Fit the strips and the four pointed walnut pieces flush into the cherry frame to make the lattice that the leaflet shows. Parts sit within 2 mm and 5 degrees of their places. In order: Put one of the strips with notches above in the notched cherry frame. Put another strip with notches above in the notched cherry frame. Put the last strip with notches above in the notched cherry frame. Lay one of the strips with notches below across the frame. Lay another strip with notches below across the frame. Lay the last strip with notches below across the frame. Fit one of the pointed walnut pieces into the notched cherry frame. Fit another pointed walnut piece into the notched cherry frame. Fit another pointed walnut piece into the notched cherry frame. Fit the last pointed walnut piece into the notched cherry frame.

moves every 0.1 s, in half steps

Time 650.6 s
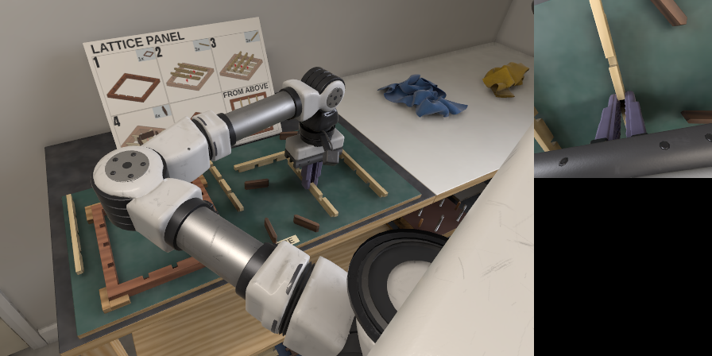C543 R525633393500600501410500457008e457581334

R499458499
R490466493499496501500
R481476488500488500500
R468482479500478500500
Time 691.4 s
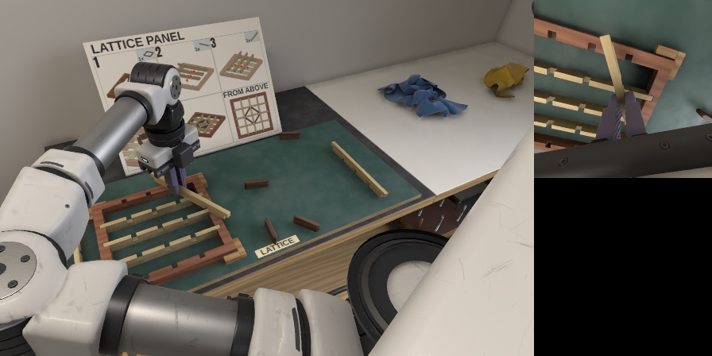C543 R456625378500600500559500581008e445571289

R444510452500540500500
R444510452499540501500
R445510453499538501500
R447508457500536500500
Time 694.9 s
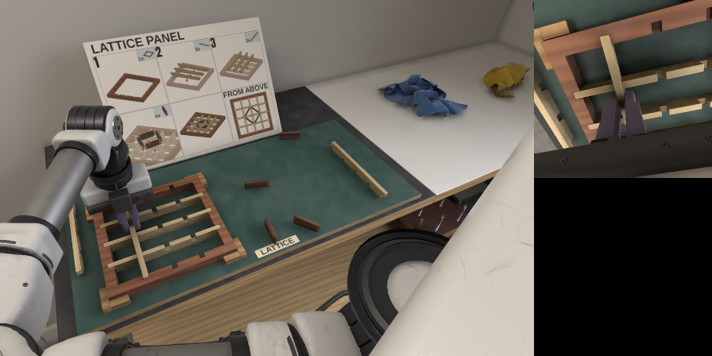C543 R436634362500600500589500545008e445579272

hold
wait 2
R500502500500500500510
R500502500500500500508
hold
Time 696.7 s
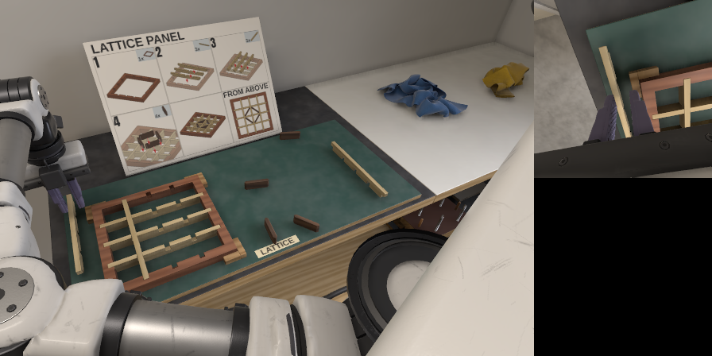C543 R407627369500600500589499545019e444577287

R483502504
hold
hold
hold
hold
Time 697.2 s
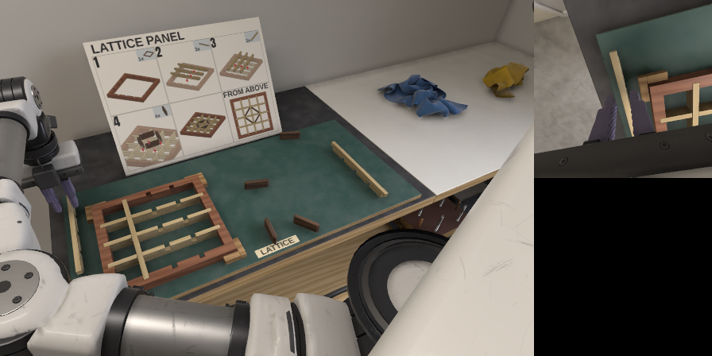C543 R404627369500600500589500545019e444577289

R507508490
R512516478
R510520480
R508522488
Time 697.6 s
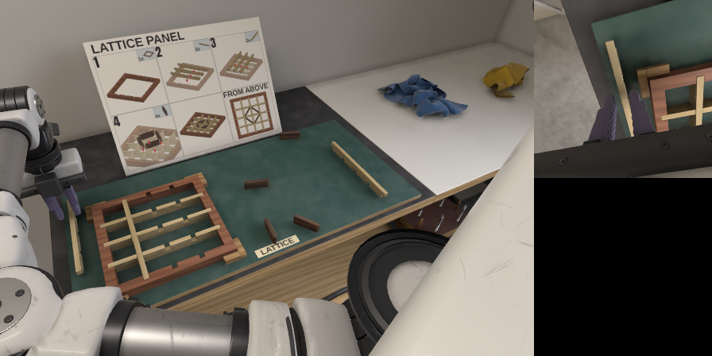C543 R406630366499600500589500545019e444578284

R504526493
R500526497
R500516500
hold
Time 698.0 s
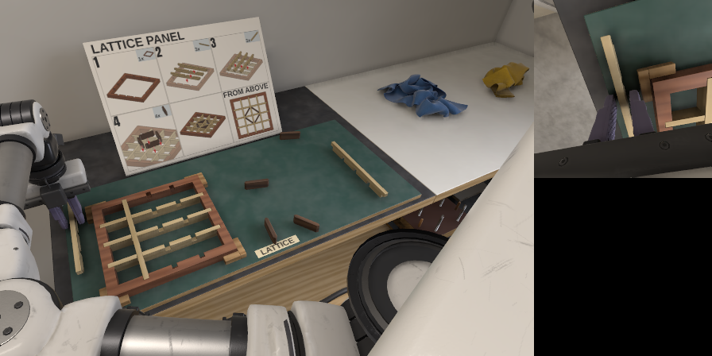C543 R406635365500600500589500545019e444581283

hold
R500500500500500500481
hold
hold
hold
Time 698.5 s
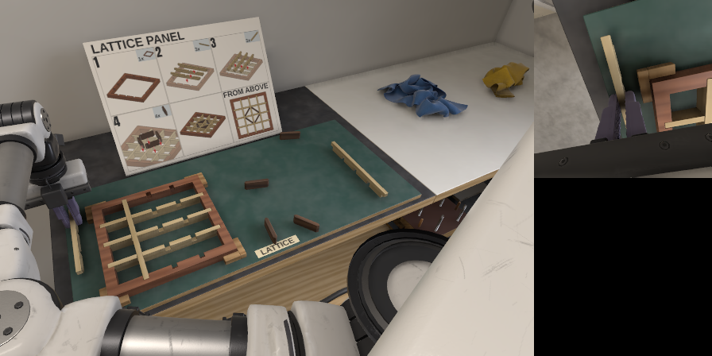C543 R406635365500600500589500545008e444581283

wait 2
R500498500
R500490500
R500478500
R500464500
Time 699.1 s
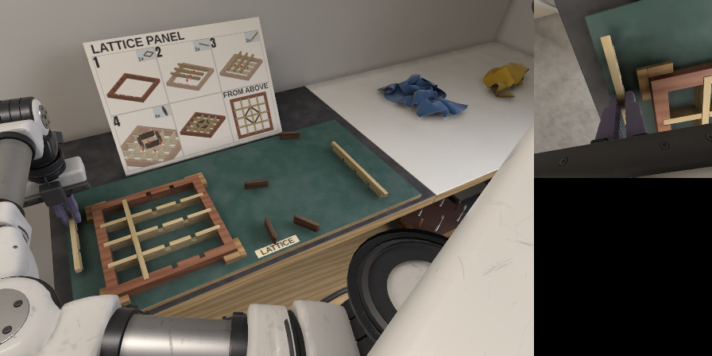C543 R406633365500600500589500545008e444580283

R503456500
R517462502
R536472503e502492489
R562482503
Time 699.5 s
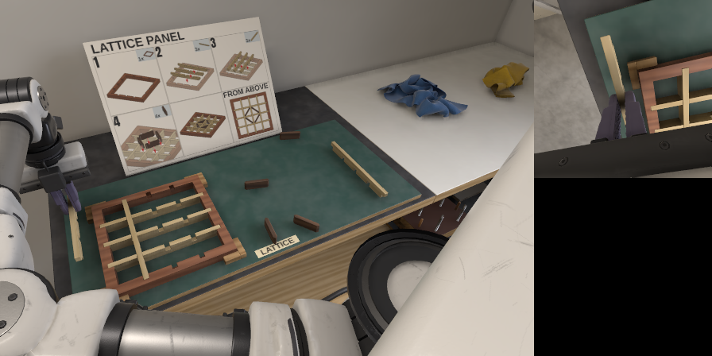C543 R410625366499600500589500545008e444576282

R585490504
R601502505
R608512506499498499500
R602518506
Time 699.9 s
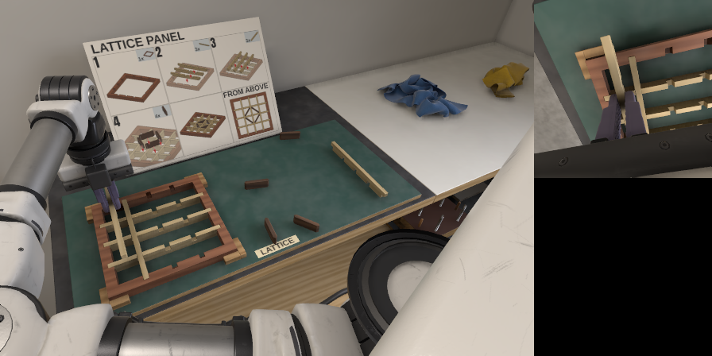C543 R431625367499600500589501546008e445575277

R592518506
R571516505
R548512503
R524506500
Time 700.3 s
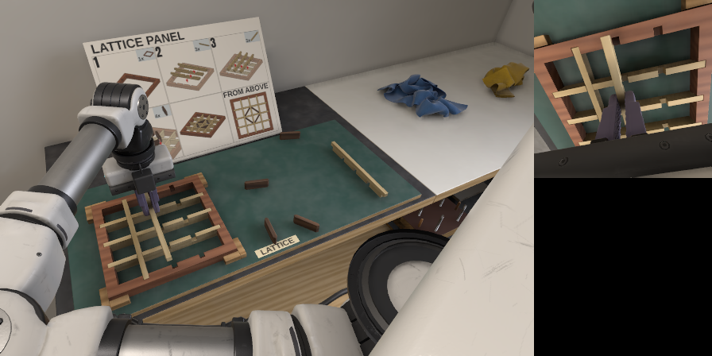C543 R446628367499600500589501546008e445575277

hold
hold
R499500501
hold
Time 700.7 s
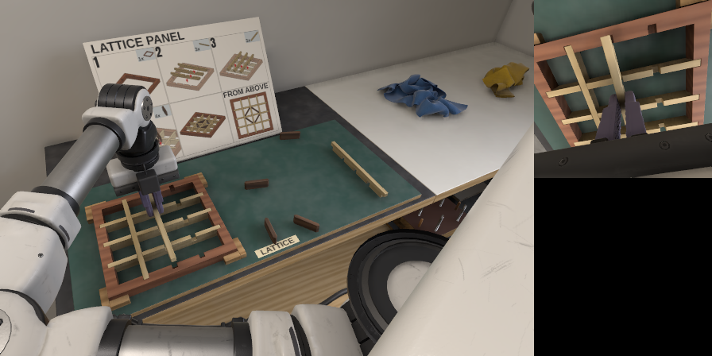C543 R447628367500600500589500546008e445575277

hold
hold
R500504500
R500508500500502500500
R500508500
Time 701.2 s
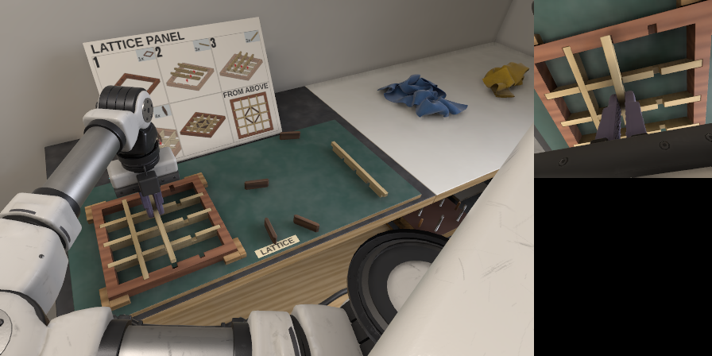C543 R447629367500600500589500545008e445576277

R500506500
R500506500
R500508500
R500510500
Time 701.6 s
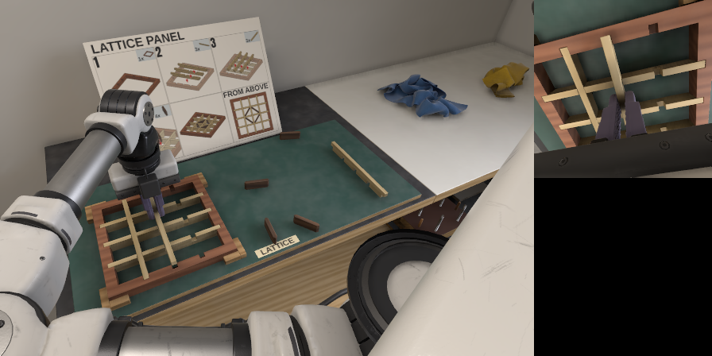C543 R447631367500600500589500545008e445577277

R500510500
R500506500
hold
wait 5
R500502500
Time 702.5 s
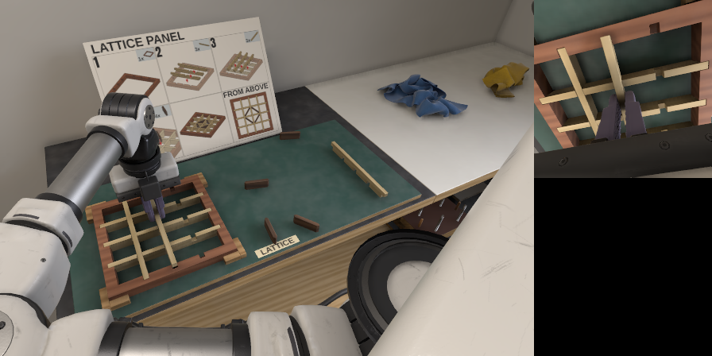C543 R447632367500600500589500545008e445577277

R500506500500498500500
R500508500
R500510500
R500512500
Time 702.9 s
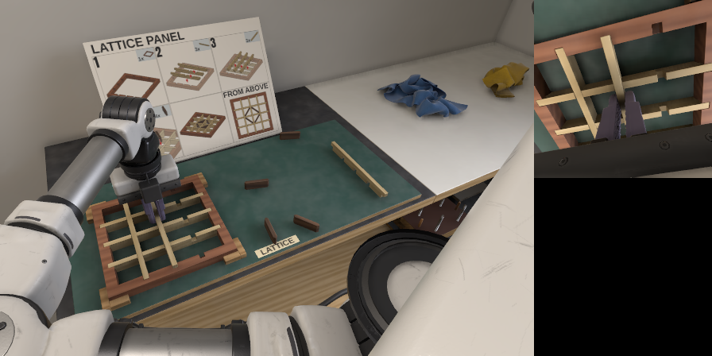C543 R447634367500600499589501546008e444578277

R500514500
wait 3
R500502500500500500510
R500502500500500500508
hold
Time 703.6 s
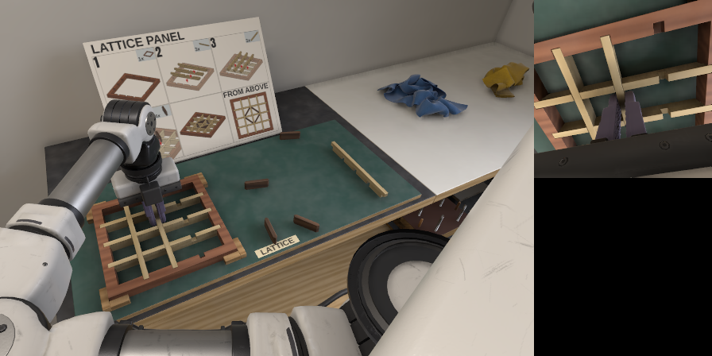C543 R447635367500600500589500546008e444579277

hold
hold
hold
R500488500
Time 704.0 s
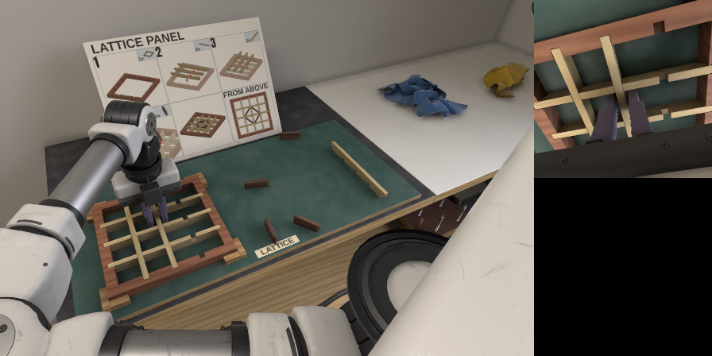C543 R447635367500600500589500546016e444579277

R500470500
R509460505500500500506
R523466513
R545472525
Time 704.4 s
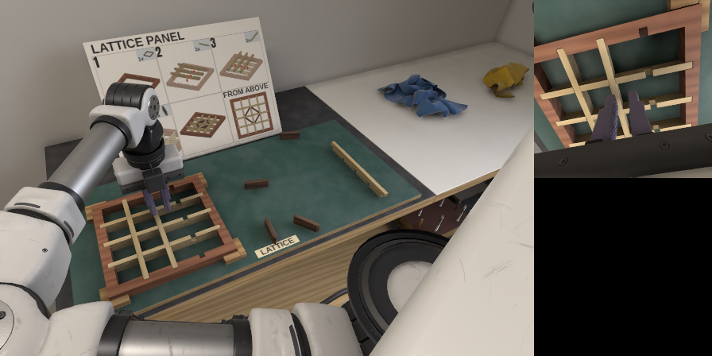C543 R450629369499600500589501546016e445575278

R570476536e499488543
R587478544e500490557
R596484549
R597488551500502500500
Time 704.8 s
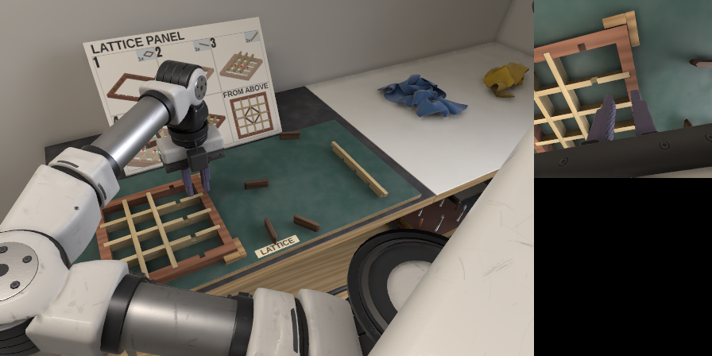C543 R470624379499600500589501546022e445572290

R599492552
R602496552
R602500552
R599502552
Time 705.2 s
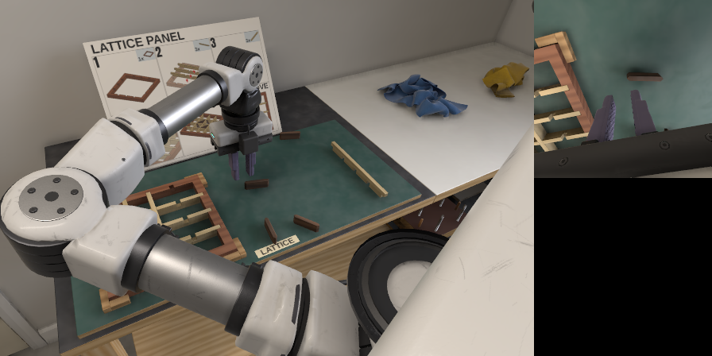C543 R492623390499600500589501545022e448569308

R597504551
R599506552
R600506550501502499500
R600506550
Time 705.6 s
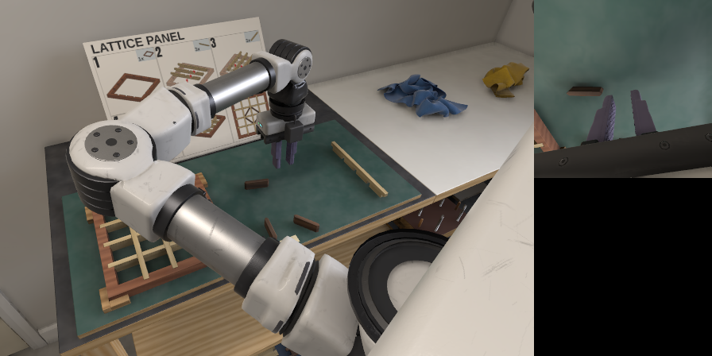C543 R511624400500600500590501545022e456567328

R599508552
R599508552e559510586
R600510550
R596510549
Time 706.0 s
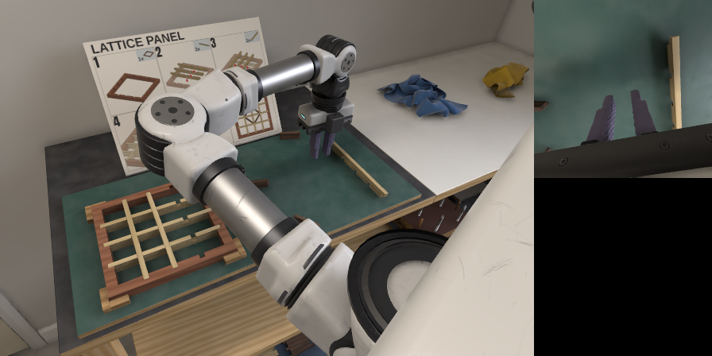C543 R535626412500600500590500544022e469568346

R589508545501502501500
R574506538
R554504527
R530502514
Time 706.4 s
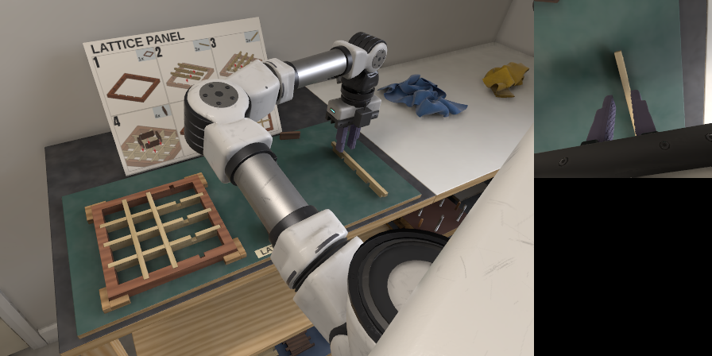C543 R549627419499600500590501544022e482569358

R512502505
hold
hold
hold
hold
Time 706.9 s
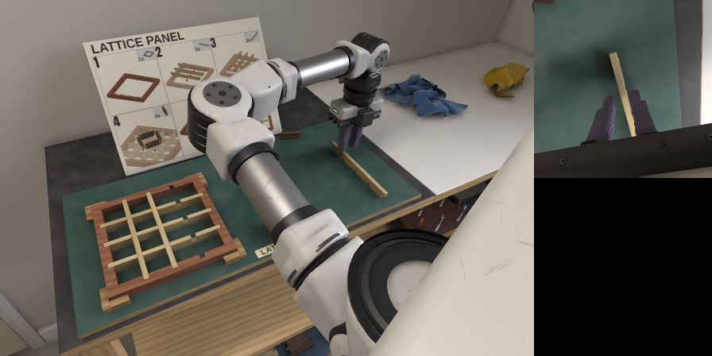C543 R550627420499600500590500544022e483569359

R505508488
R510518477
R510522477
R506520484
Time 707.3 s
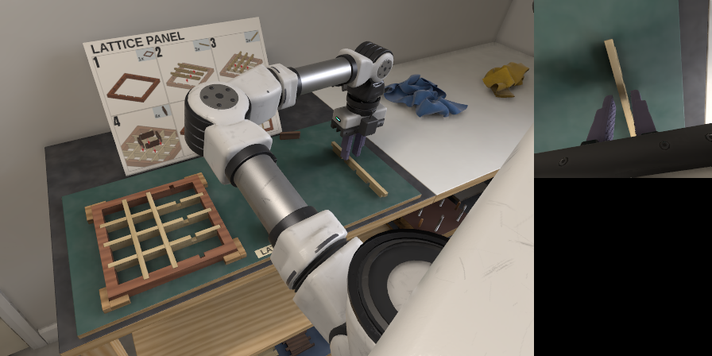C543 R552631416499600500590500544022e482570359

R503524494
R501526499
R501518499
R500506500
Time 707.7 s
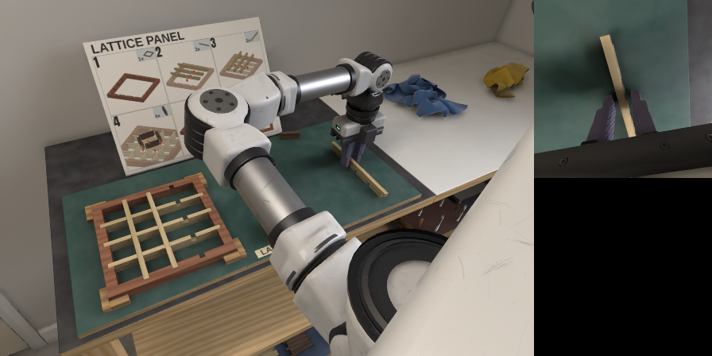C543 R552635415499600500590500544022e482572359

hold
R500500500500500500478
R500500500
hold
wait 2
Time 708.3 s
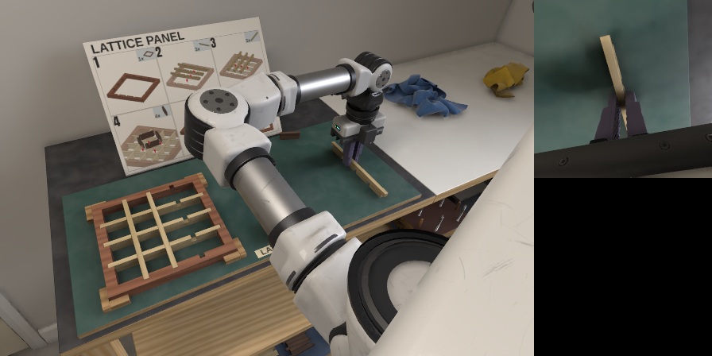C543 R552635415499600500590500544009e482572359

hold
R500498500
R500488500
R500478500
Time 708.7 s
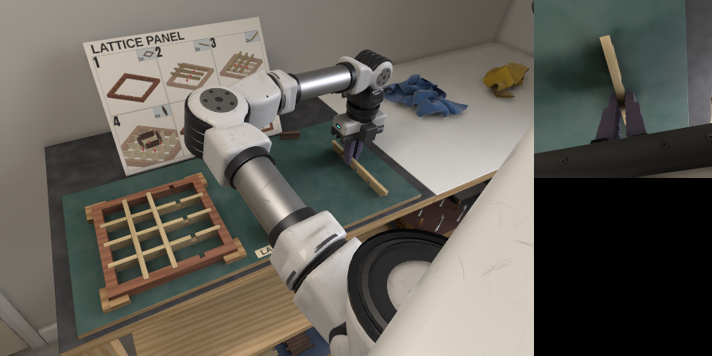C543 R552634415499600500590500544008e482571359

R500466500
R499458499
R484462494
R465474485499500499500
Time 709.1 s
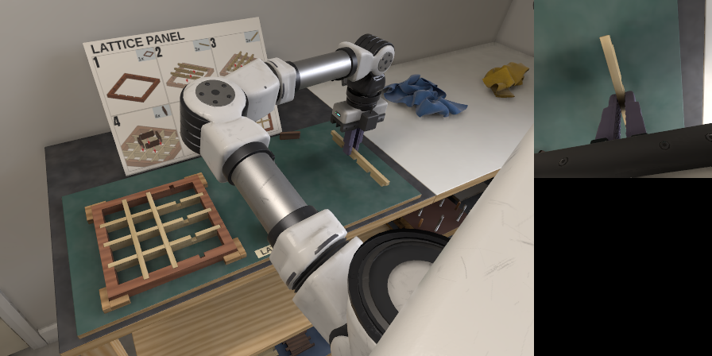C543 R550626414499600500590500543008e481568357

R441480473
R419484464
R406488458
R402492454
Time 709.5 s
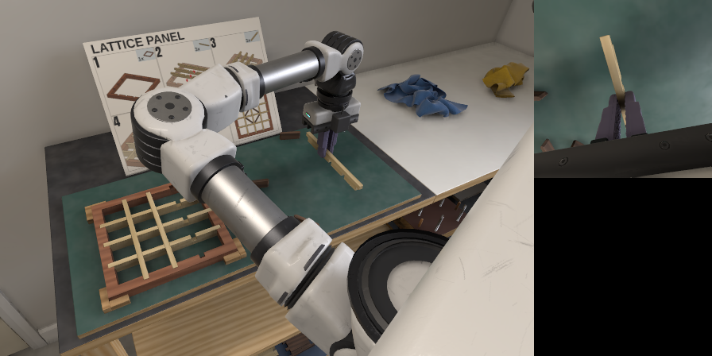C543 R532623406500600500590500544008e469566345

R399498454e435508420
R399500454e441514419
R399504454
R399506454500498500500
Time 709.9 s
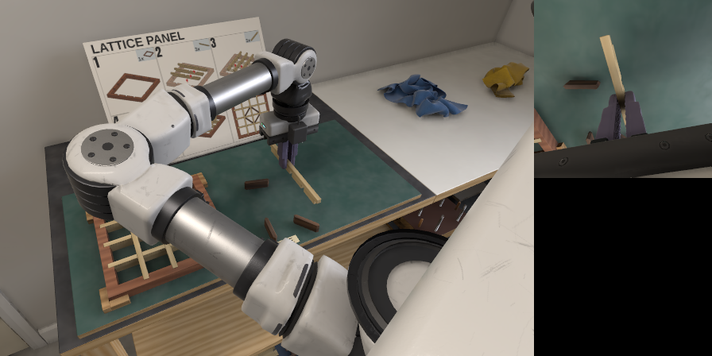C543 R510623396500600500590500544008e456568327

R399508454
R399508454
R399510454
R399512454
